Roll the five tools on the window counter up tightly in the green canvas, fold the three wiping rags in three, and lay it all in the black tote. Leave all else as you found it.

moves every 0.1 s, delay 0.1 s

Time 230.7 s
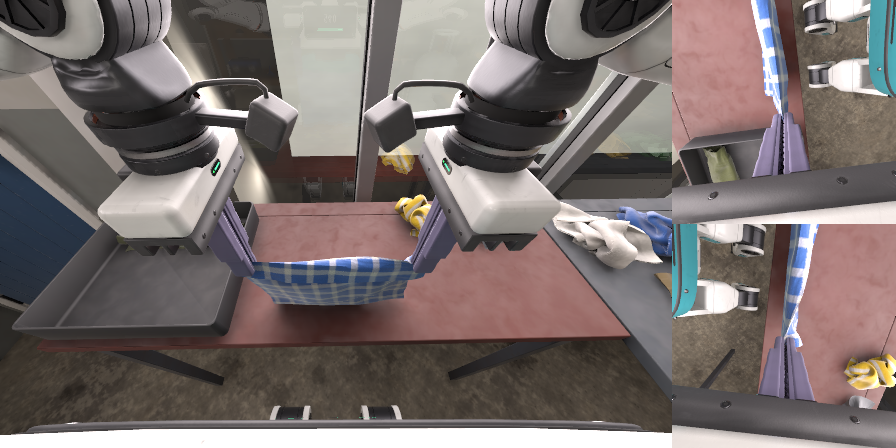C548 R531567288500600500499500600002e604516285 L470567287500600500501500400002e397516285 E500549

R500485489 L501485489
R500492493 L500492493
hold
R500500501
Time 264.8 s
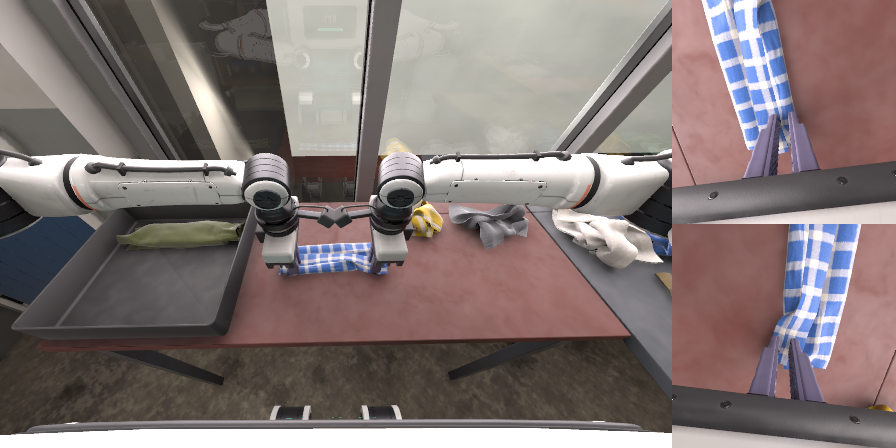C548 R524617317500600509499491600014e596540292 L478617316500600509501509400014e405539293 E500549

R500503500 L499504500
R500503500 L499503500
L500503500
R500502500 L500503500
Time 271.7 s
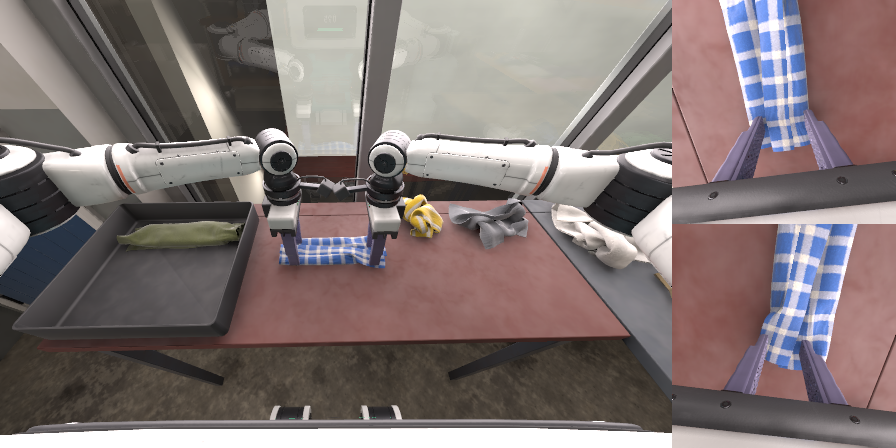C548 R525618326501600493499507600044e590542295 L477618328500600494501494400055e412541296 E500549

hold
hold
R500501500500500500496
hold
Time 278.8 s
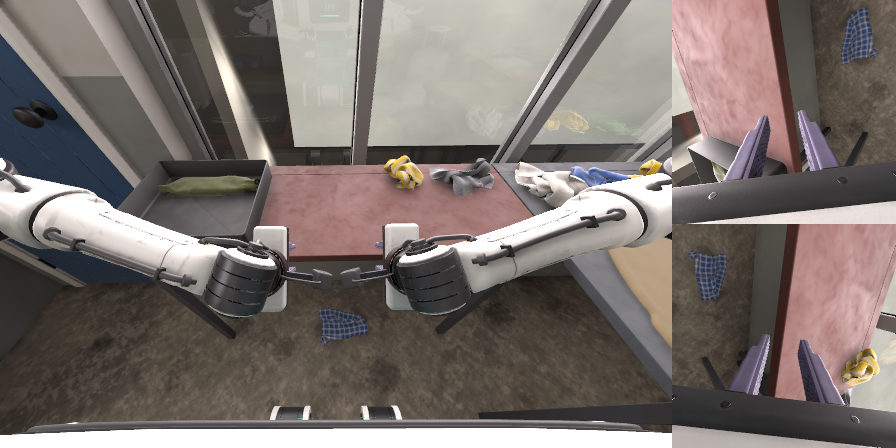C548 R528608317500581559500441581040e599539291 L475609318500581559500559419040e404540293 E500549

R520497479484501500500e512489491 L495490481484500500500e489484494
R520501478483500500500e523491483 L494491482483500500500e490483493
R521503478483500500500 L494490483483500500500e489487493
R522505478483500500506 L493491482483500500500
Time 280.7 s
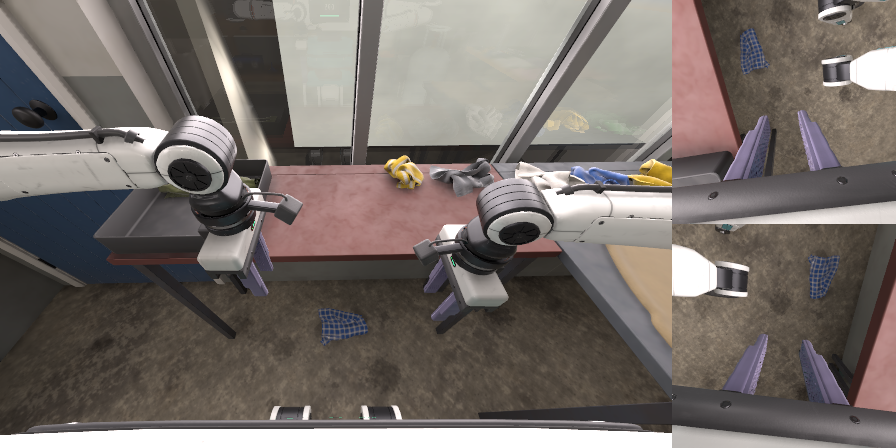C548 R552615293499600500501500600046e623535270 L467599299500600500499500400040e393530285 E500549

hold
B501500502
B501500507
B500500514
B500500521
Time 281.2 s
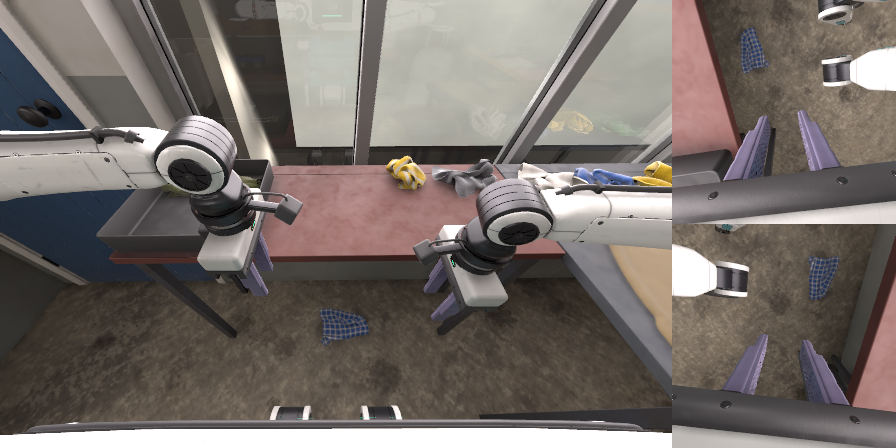C548 R552615293499600500501500600046e623535269 L467599299500600500499500400040e393530286 E500549

L499500499 B500500528
B500500536
B500500543
B500500549
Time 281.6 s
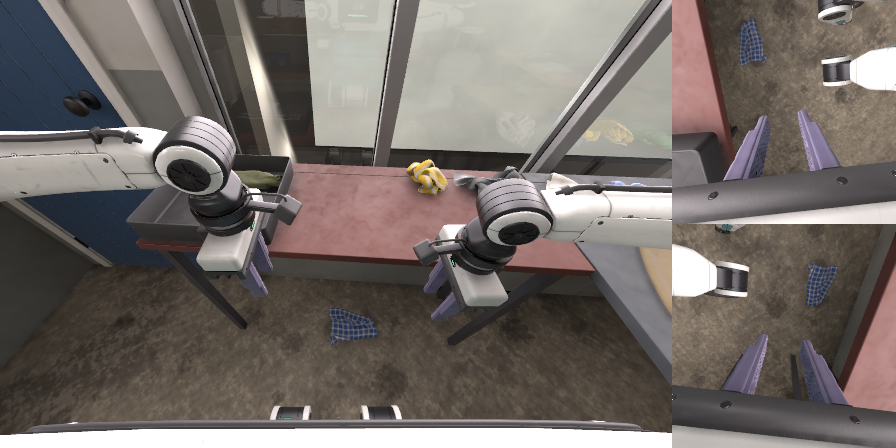C548 R552615293499600500501500600046e624535268 L467599299500600500499500400040e394530287 E500549

R499500501 B500500554
B500500559
L499500500 B500500564
B500500569
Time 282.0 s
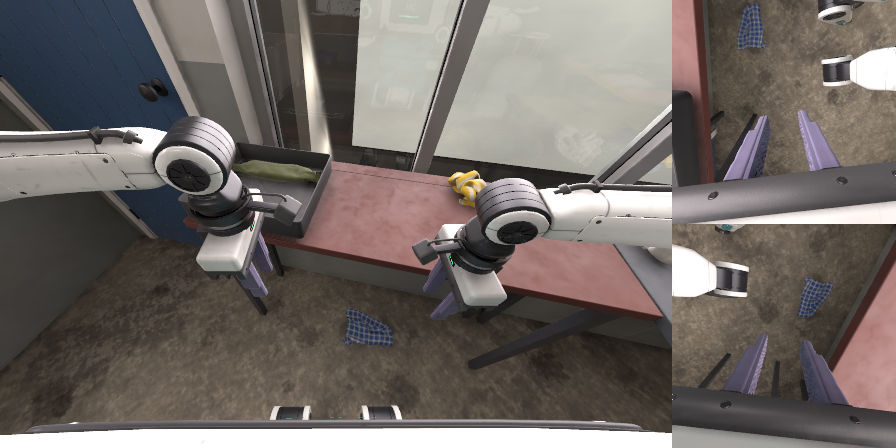C548 R551615293499600500501500600046e624535267 L467599299500600500499500400040e395530288 E500549

B500500573
L500500500500499500500 B500500576
B500500579
B500500581
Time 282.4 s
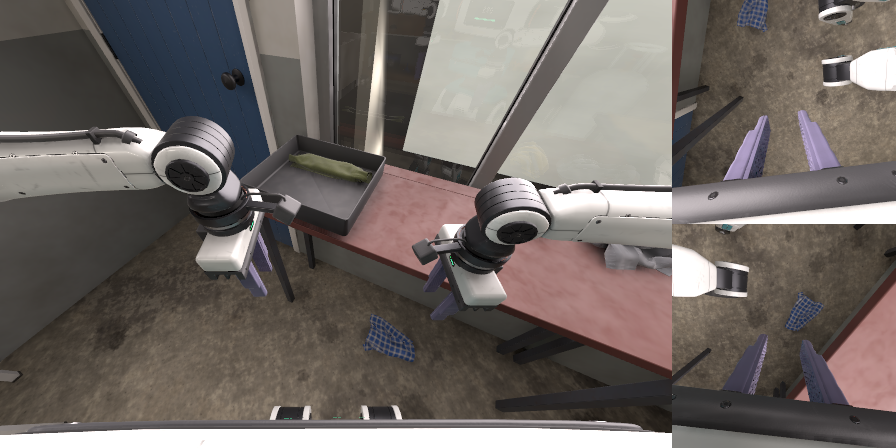C548 R551615293499600500501500600046e624535267 L466599299500600500500500400040e395530288 E500549

B500500582
B500500582
B500500582
B500500582
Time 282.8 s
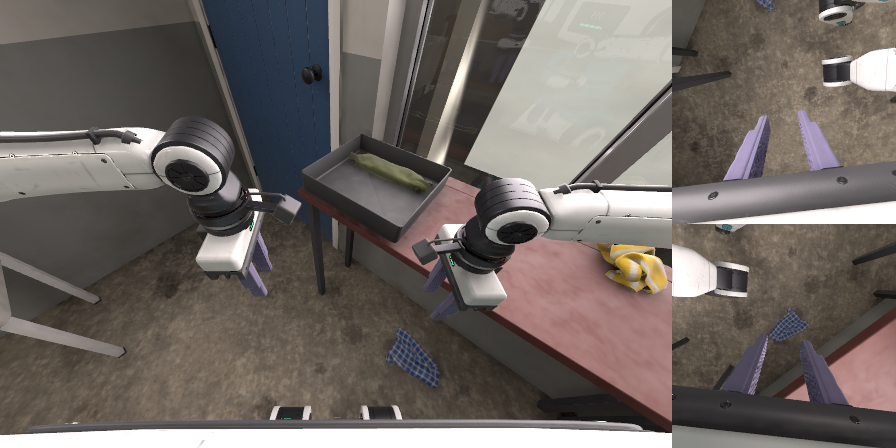C548 R551615293499600500501500600046e624535267 L466599299500600500500500400040e395530288 E500549

B500500580
B500500578
B500500576
B500500573
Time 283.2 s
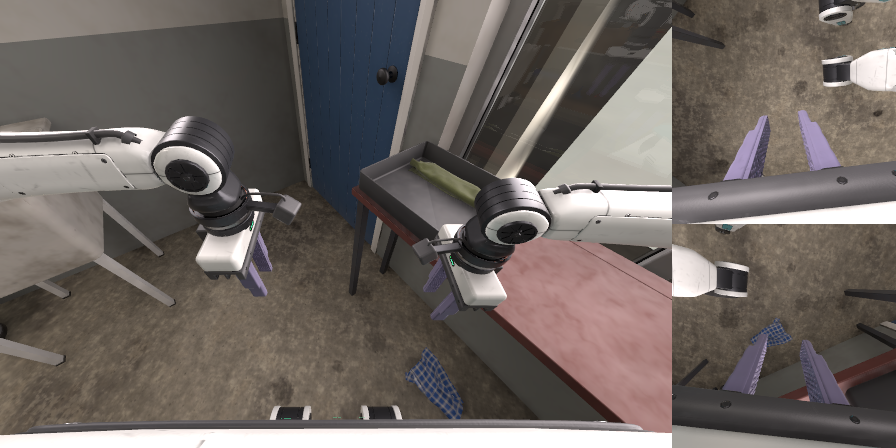C548 R551615293499600500501500600046e624535267 L467599299500600500500500400040e395530288 E500549

B500500568
B500500563
B500500559
B500500554
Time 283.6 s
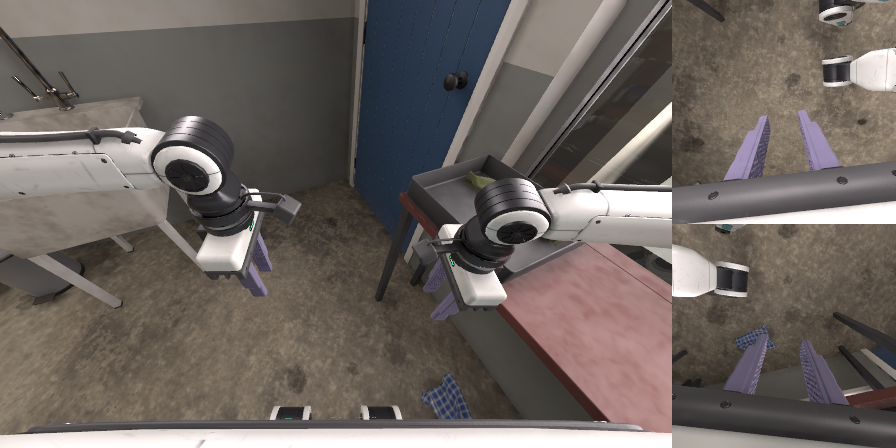C548 R551615293500600500501500600046e624535268 L467599299500600500500500400040e394530287 E500549

B500500548
B500500541
B500500534
R501500500 L501500500 B500500527
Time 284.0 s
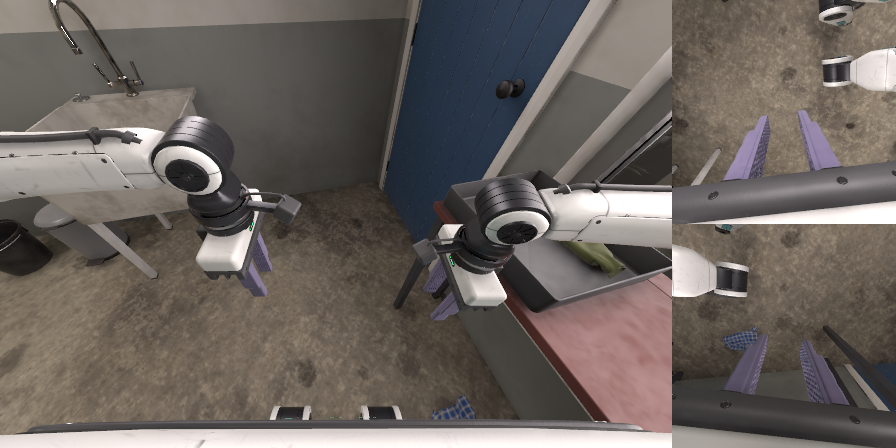C548 R551615293500600500501500600046e623535269 L467599299500600500500500400040e393530286 E500549

B500500521
B500500514
R500500499 L501500500500501500500
hold
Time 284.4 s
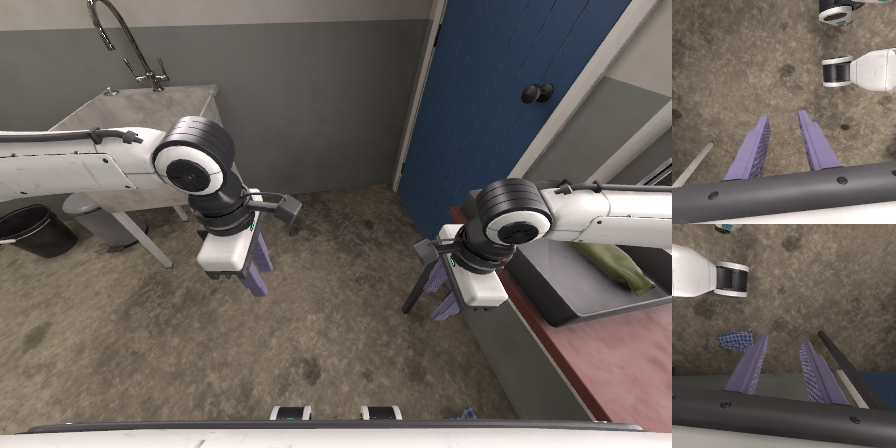C548 R552615293499600500501500600046e623535270 L467599299500600500499500400040e393530285 E500549

hold
hold
L499500500
hold
hold
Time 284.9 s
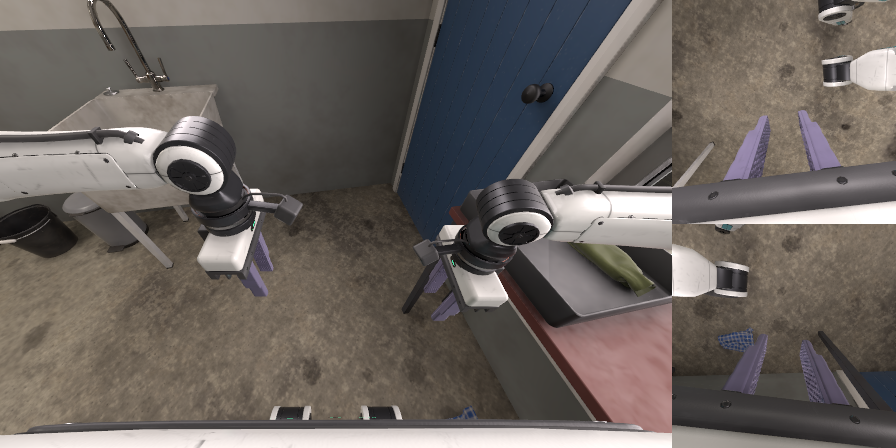C548 R552615293499600500501500600046e623535270 L467599299500600500499500400040e393530285 E500549

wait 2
R498501501
R495502503501499501500
R493503505501499502500e499508501
R491504506501499503500e498510502
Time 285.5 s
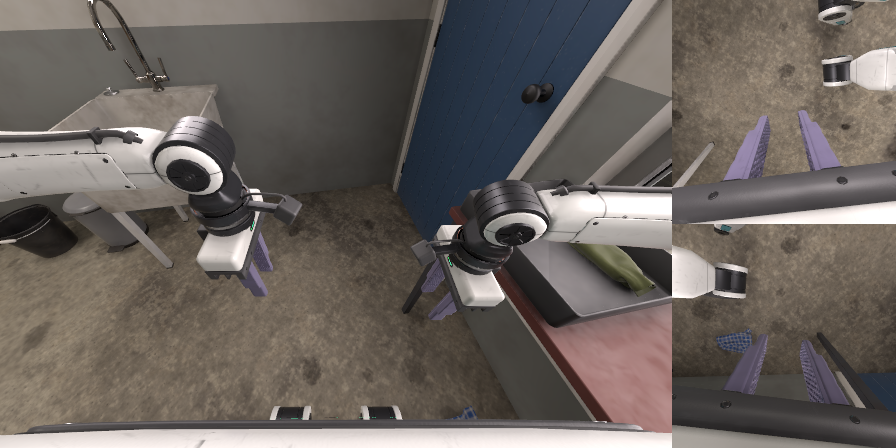C548 R550615294498600501500499600046e622536271 L467599299500600500499500400040e393530285 E500549

R488505507501498504500e497510503
R485505509502498504500e496514504
R482506510503499505500e495517504
R480508510503499506500e495518503
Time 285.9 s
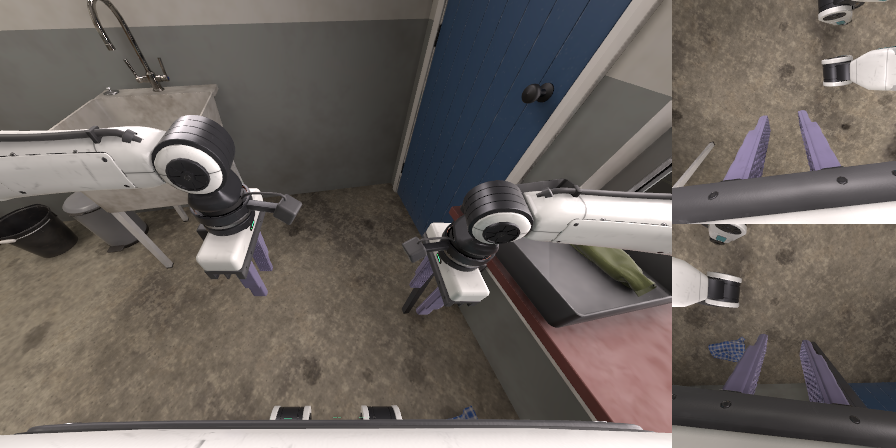C548 R544617298493600503498497600046e621541272 L467599299500600500499500400040e393530285 E500549

R478508512503498507500e495521502
R476508512503498508500e494524501
R475509513503500508500e493527500
R474510514503501509500e493529498
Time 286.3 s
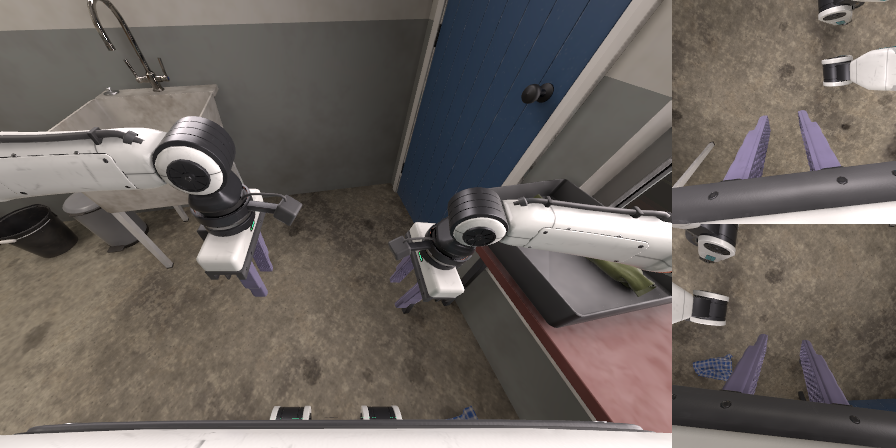C548 R535621303482598507496492600046e618550274 L467600299500600500499500400040e393530285 E500549

R474510514503501510500e493531495
R475511514503502510500e492533493
R477511515503503510500e490535490
R479512515503505510500e490536486
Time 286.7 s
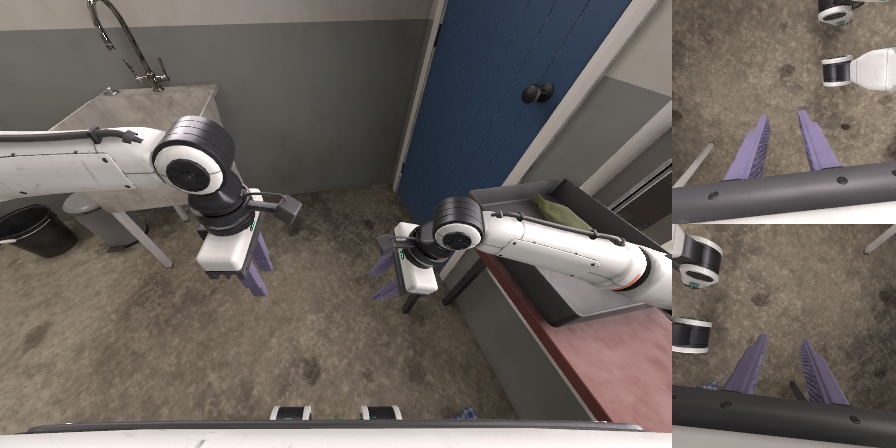C548 R523625309468594511500488599046e614564272 L467599299500600500499500400040e393530285 E500549

R482514516503506510500e490536483
R487516516502508509500e489536480
R492518515501509508500e488536476
R498522514501510507500e488534471
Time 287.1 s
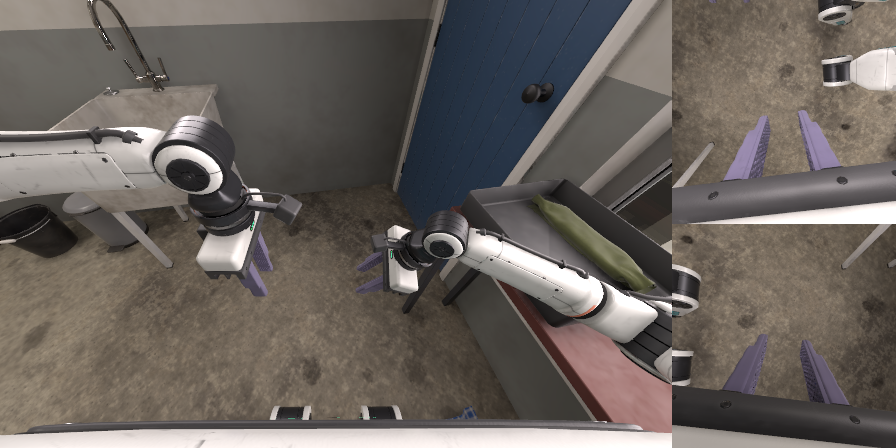C548 R517632316457589518512486598046e609579266 L467599299500600500499500400040e393530285 E500549

R504526512501512506500e488533467
R511530509500513505500e488531464
R518535505498514503500e488528462
R525540500497515502500e487524459
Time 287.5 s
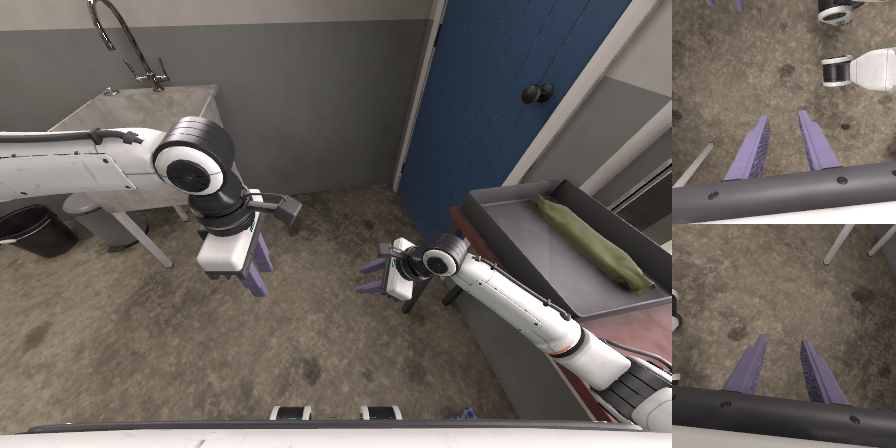C548 R520644321453585525531489594046e604594252 L467600299500600500499500400040e393530285 E500549

R532544494496515500500e487521457
R537548487495515498500e488518456
R541550479494515496500e488514455
R545550471494514495500e488509455
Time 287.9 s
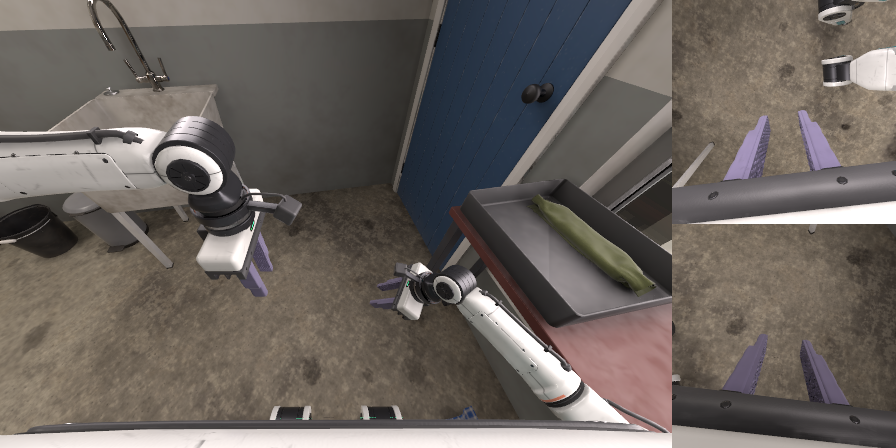C548 R534664317460587529551495586046e598603234 L467599299500600500499500400040e393530285 E500549

R548549464493513494500e488506456
R549548457492513493500e488503458
R548545452491512492500e488500460
R547541447491510492500e489497462
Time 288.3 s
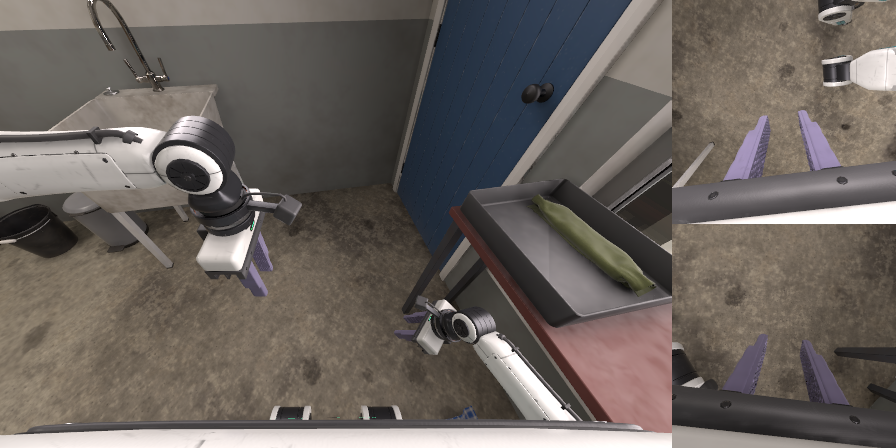C548 R555686300473593525567499574046e593606214 L467599299500600500499500400040e393530285 E500549

R546537444491509492500e490495464
R543532443491509492500e491494467
R539526443491507492500e492493471
R535521446491506492500e492492474
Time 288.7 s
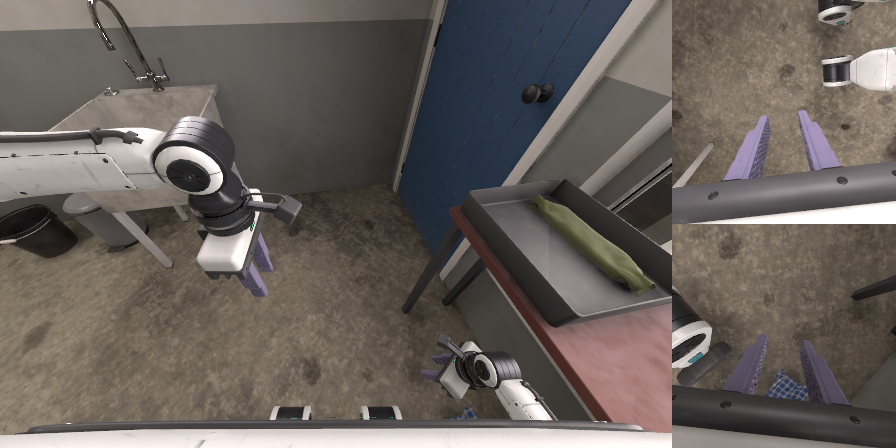C548 R575701275487598515577501564046e589604198 L467600299500600500499500400040e393530285 E500549

R532516450492505493500e493492478
R527512456493504494500e494493481
R522509463494504495500e495494485
R517506470496503496500e496495488
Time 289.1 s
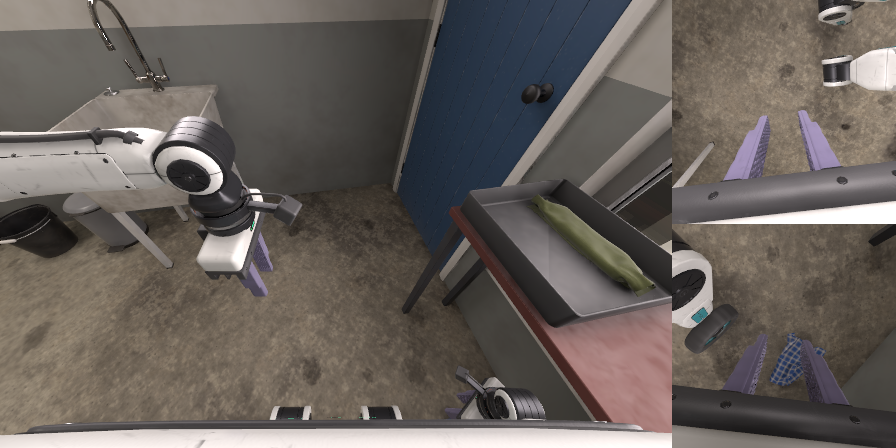C548 R587708254497600504581500559046e586601188 L467600299500600500499500400040e393530285 E500549

R511504479497501498500e497496492
R507502488498501499500
R503501495499501499500
hold
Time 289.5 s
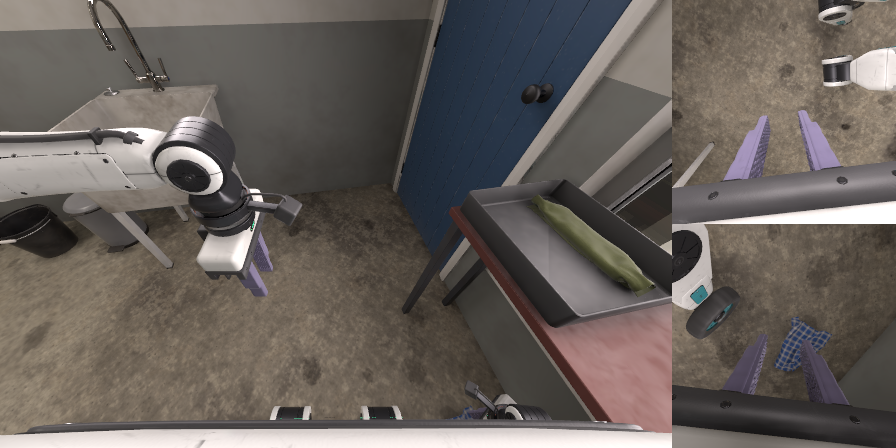C548 R592710245500600500583500556046e585599184 L467600299500600500499500400040e393530285 E500549

hold
hold
L500501500
R500503501e501504500 L500503500e500504500
R500508501e501508500 L500507500e500508500
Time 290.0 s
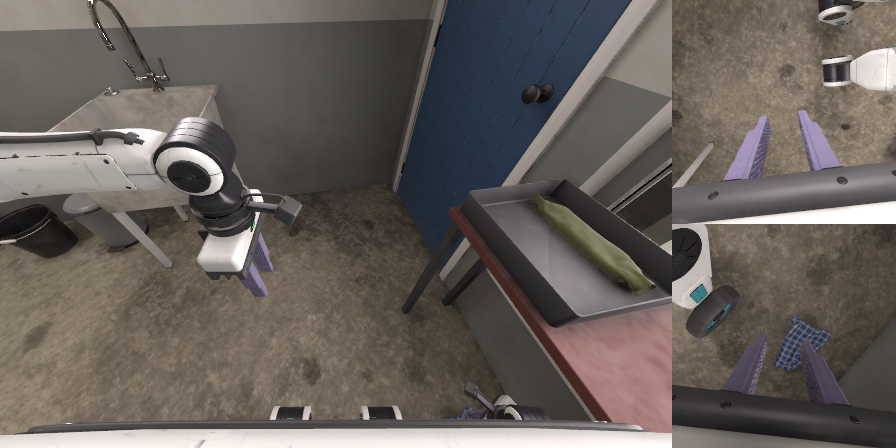C548 R592710245500600500583500556046e584599184 L467600299500600500499500400040e393530285 E500549

R500512500e500512500 L500511500e500512500
R500515500e500515500 L500515500e500515500
R500518500e500519500 L500519500e500518500
R500522500e500521501 L500522500e500521500
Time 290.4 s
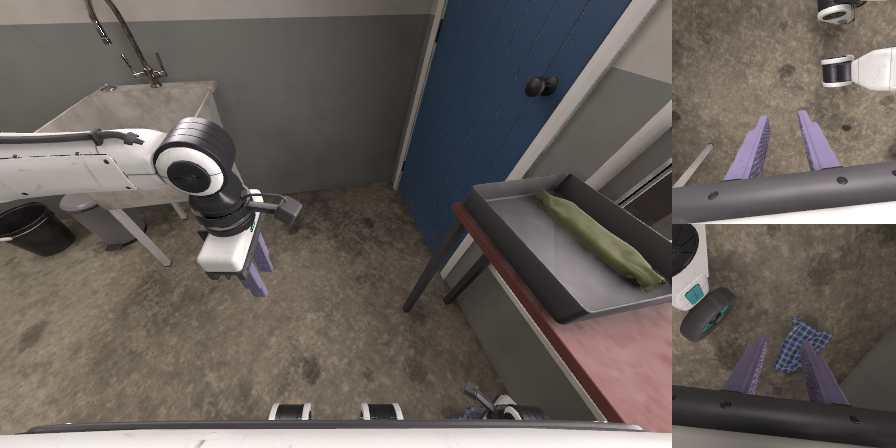C548 R592710245500600500583500556046e584598184 L467600299500600500499500400040e393530285 E500549

R500525500e499522502 L500525500e500523500
R499524500e499522502 L500525500e500523500
R500521500e500521500 L500521500e500521500
R500521500e500521500 L500520500e500521500
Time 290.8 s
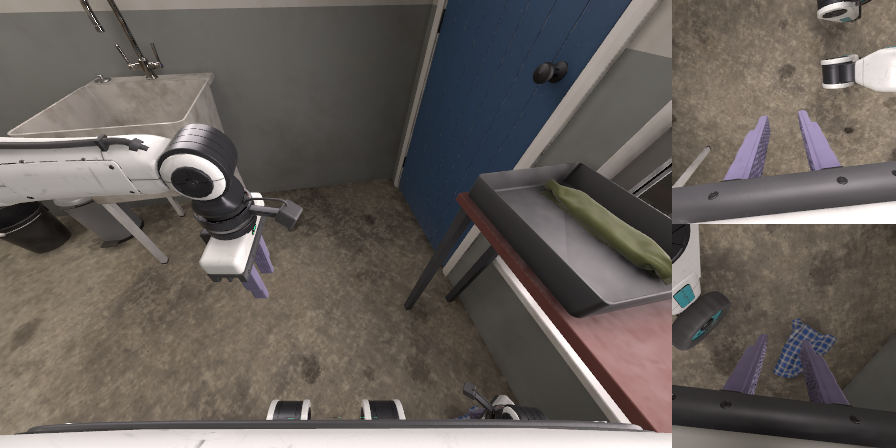C548 R592711245500600500583500556046e584598185 L467601299500600500499500400040e393530285 E500549

R500521500e500521500 L500521500e500521500
R500521500e500521500 L500521500e500521500
R500519500e500520500 L500519500e500520500
R500520500e500520500 L500520500e500519500
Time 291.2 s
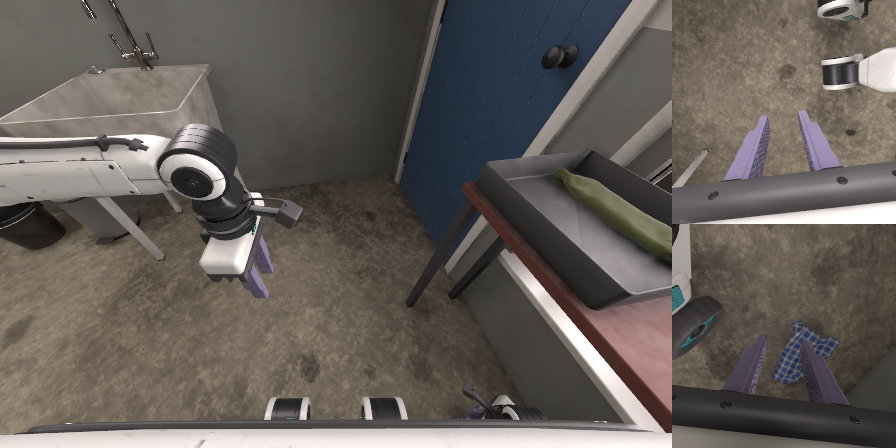C548 R592711245500600500583500556046e584598185 L467601299500600500499500400040e393530285 E500549

R500520500e500520500 L500520500e500520500
R500519500e500520500 L500519501e500520500
R500520500e500520500 L500520500e500520500
R500520500e500520500 L500520500e500520500
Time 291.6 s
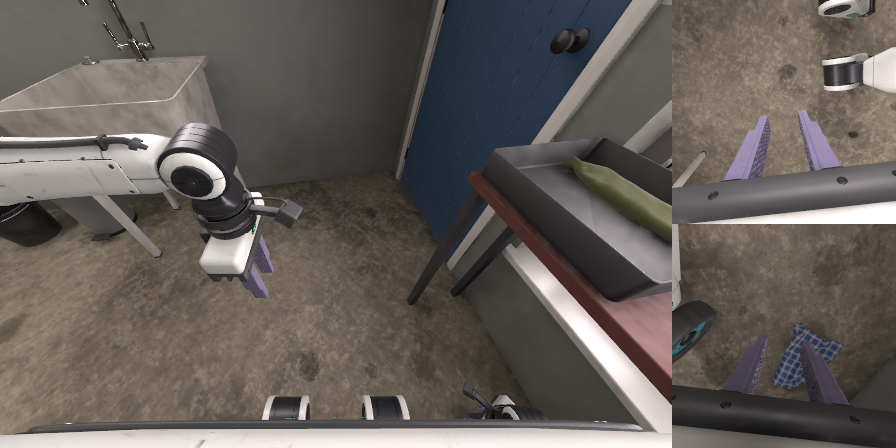C548 R592711245500600500583500556046e584598185 L467601299500600500499500400040e393530285 E500549

R500519500e500520500 L500519500e500520500
R500518500e501520500 L500519500e500519500
R500520500e500521500 L500521500e500520500
R500522500e500521501 L500522500e500521500
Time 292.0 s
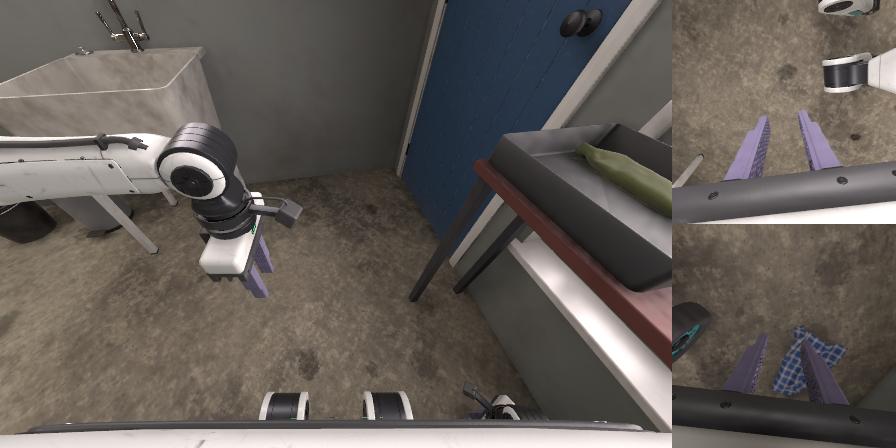C548 R592711245500600500583500556046e584598185 L467601299500600500499500400040e393530285 E500549

R500521500e500520501 L500520500e500520500
R500518500e500519500 L500518500e500519500
R500518500e500519500 L500519500e500519500
R500520500e500520500 L500520500e500519500
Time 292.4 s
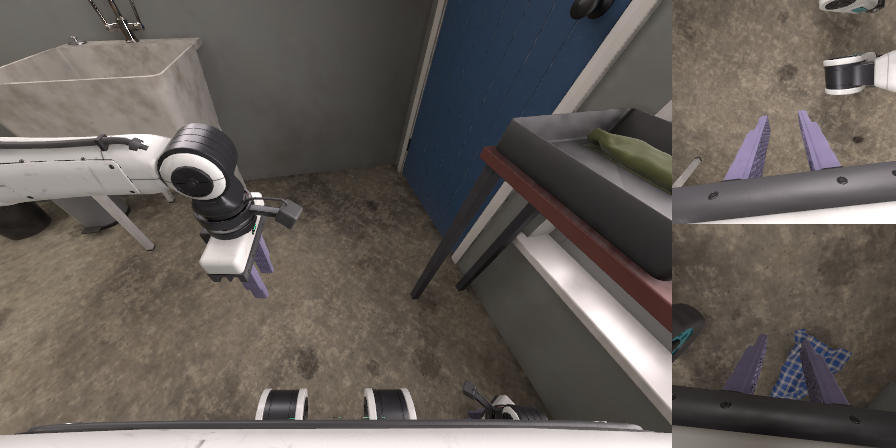C548 R592711245500600500583500556046e584598185 L467601299500600500499500400040e393530285 E500549

R500520500e500521500 L500520500e500520500
R500520500e500521500 L500520500e500521500
R500520500e500520500 L500520500e500521500
R500520500e500520500 L500519500e500520500
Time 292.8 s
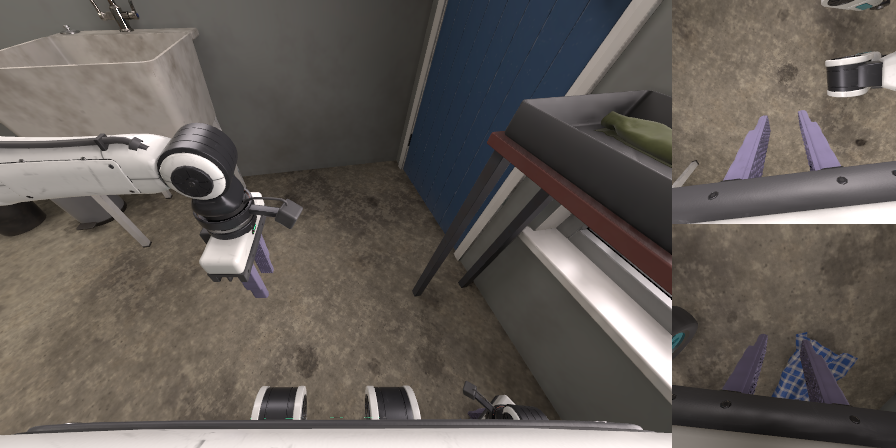C548 R592711245500600500583500556046e584598185 L467601299500600500499500400040e393530285 E500549

R500520500e500520500 L500520500e500520500
R500520500e500520500 L500520500e500520500
R500519500e500520500 L500519500e500519500
R500516500e501519498 L500516500e500518500
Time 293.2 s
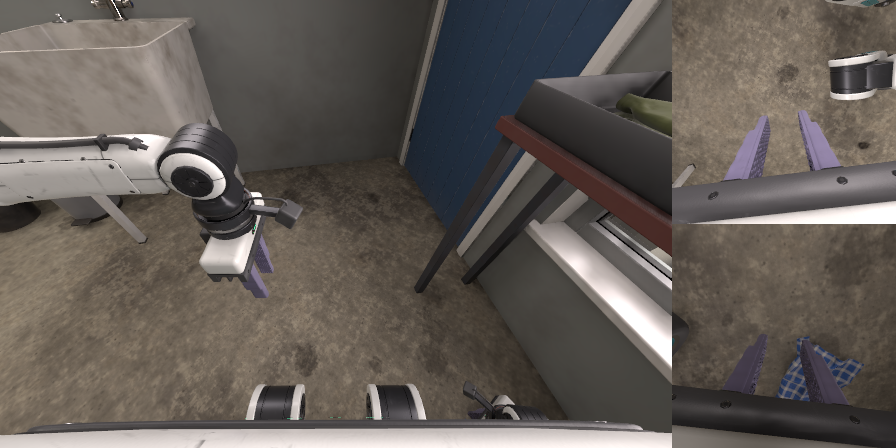C548 R592711245500600500583500556046e584598185 L467601299500600500499500400040e393530285 E500549

R500512500e501516497 L500512500e500515500
R500508500e501510499 L500508500e500509500
R500504500e500504500 Le500504500
hold
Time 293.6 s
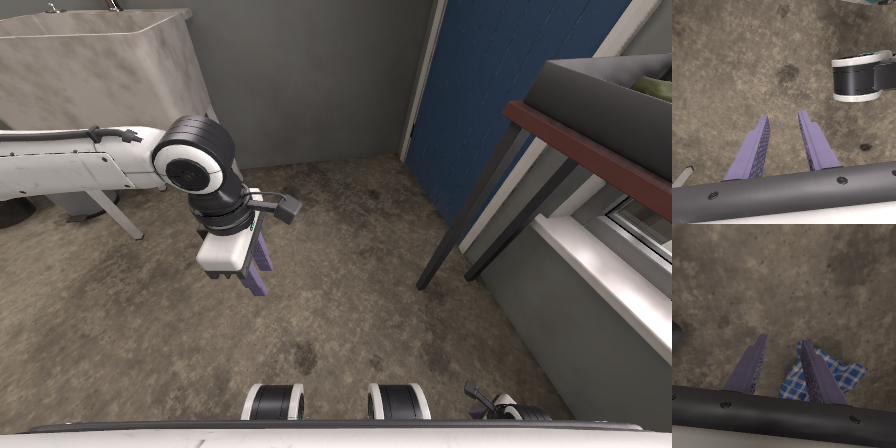C548 R592709246500600500583500556046e585599184 L467599299500600500499500400040e393530285 E500549

hold
hold
E497501
L500501500 E480505
E451513
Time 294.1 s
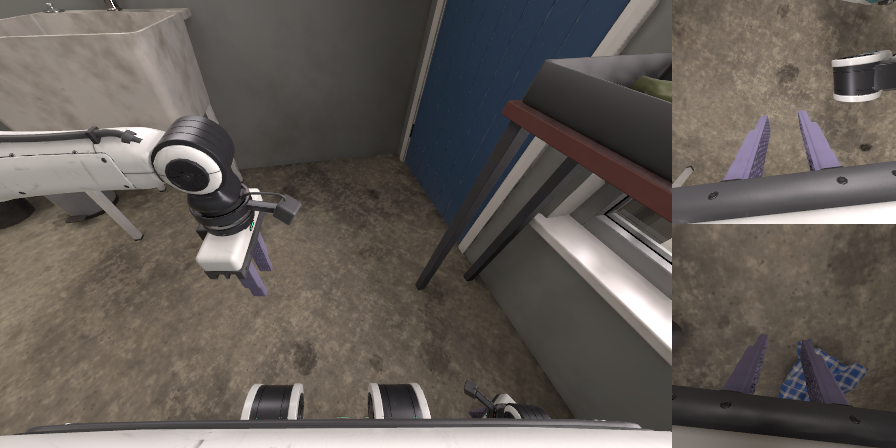C548 R592709246500600500582500557046e585599185 L466599299500600500500500400040e392530284 E499549

E417523
E387531
E366537
E357539
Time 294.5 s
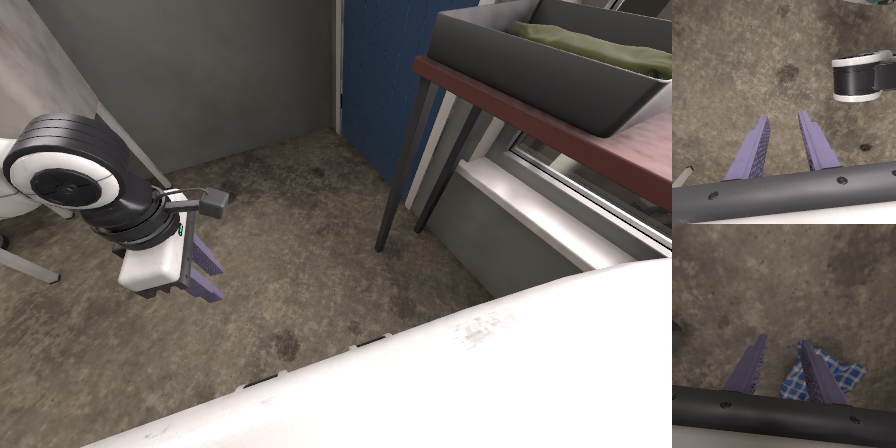C554 R579707279500600500556500583046e595597219 L443597283500600500535500406040e380528243 E478555

E362538
E379533
E408525
E444515
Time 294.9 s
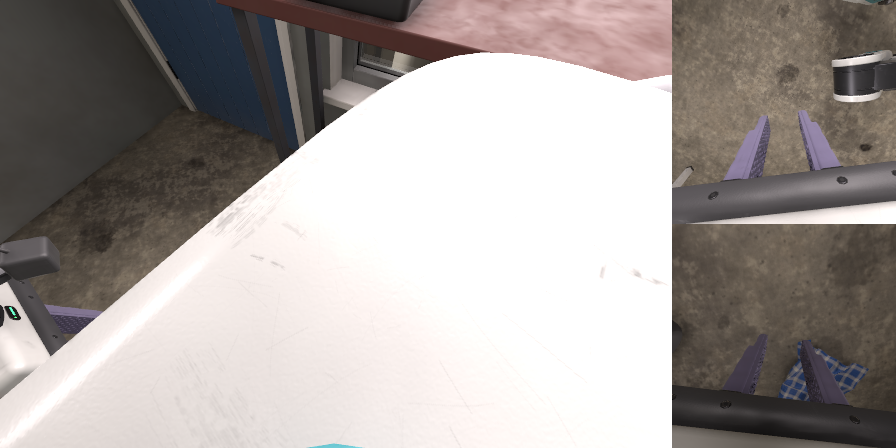C563 R540704317500600500502500600046e585594275 L424594245500600500581500441040e392525177 E445564

hold
hold
hold
hold
